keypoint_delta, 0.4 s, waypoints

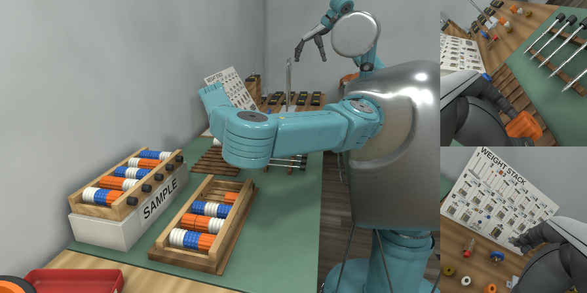R 371 130 1247, 0 100 0, -80 0 60, 96, tips 15 -12 123, 21 106 124, 4 106 125. L 21 356 858, 0 100 1, -34 0 -94, 16, tips 15 -25 124, 14 -69 125, 6 -45 63. Base. Camera 447, -3 37 93, 100 7 0

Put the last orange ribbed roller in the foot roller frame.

R500500500501500500501500500 L455500341506500512496500484t501480495i504520494m500500500 B500500500
